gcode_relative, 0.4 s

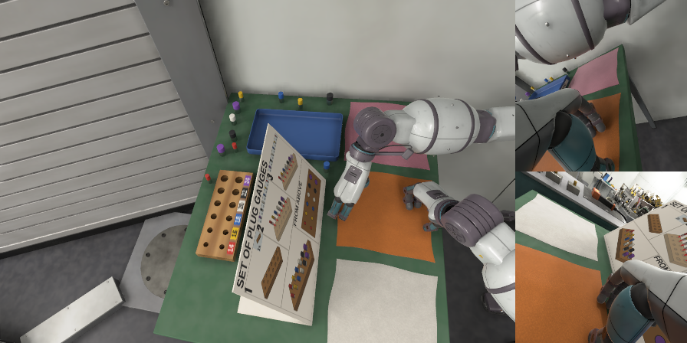R 768 -249 21, 4 -3 -100, 62 79 0, 48, tips 21 24 153, 30 92 154, 6 92 154. L 576 -199 21, 4 1 -100, -20 98 1, 48, tips 21 -23 153, 30 -92 155, 6 -92 154. Base. Camera 911 193 945, 10 -53 -84, -99 3 -14

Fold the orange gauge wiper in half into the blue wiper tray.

T1 G91 G1 X0.0 Y0.6 Z-0.5 A1.2 B1.9 C0.0 S48.0
T2 G91 G1 X-0.5 Y0.1 Z-0.8 A-0.4 B1.7 C0.0 S49.2
